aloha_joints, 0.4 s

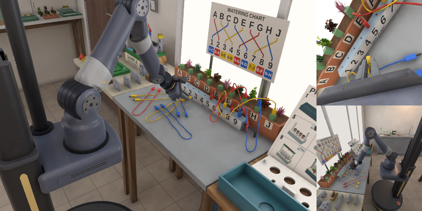R joints -16 50 101 -129 23 0, 603 89 869, 72 -11 -68, -48 -79 -38, 12. Torso joints 518. Base. Camera -159 -787 1532, 48 70 -53, 83 -55 1
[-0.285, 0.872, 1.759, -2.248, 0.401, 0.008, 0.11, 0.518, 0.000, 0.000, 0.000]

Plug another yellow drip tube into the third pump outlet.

[-0.306, 0.808, 1.762, -2.018, 0.398, 0.291, 0.00, 0.518, 0.000, 0.000, 0.000]
